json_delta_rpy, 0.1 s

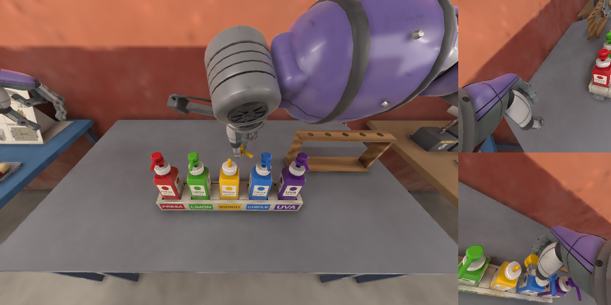R 442 -24 238, 0 0 -100, 97 -25 0, 17, tips 16 31 124, 24 65 125, 7 63 125, -10 43 56. L 491 440 288, 0 0 -100, -86 50 0, 34, tips 15 -22 124, 23 -71 126, 6 -72 126, -10 -40 66. Base. Head 0 45. Camera 175 0 492, 71 0 -71, 0 -100 0

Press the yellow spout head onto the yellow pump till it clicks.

{"right": {"position": {"x": -2.8, "y": 5.9, "z": -2.0}, "rotation": {"roll": 0.0, "pitch": -0.5, "yaw": 0.5}, "grip": 0.02}, "left": {"grip": 0.36}}
